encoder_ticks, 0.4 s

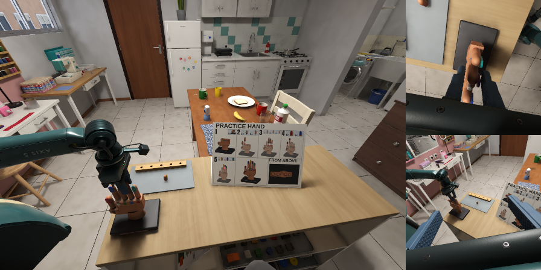R joints 55 68 1 138 -62 67 9, 299 -150 571, 42 84 -35, 90 -43 3, 110. L joints 53 86 -64 126 -99 82 -23, 330 361 205, 2 1 -100, -90 -44 -2, 27. Torso joints 494. Base. Camera 112 27 637, 77 25 -59, 31 -95 0
2677,2825,2059,3616,1345,2813,2148,110,2656,3026,1320,3486,920,2986,1785,27,494,0,0,2048

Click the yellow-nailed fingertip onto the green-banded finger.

2678,2825,2057,3615,1344,2813,2148,110,2739,2995,1405,3463,1008,3129,1919,27,494,0,0,2048
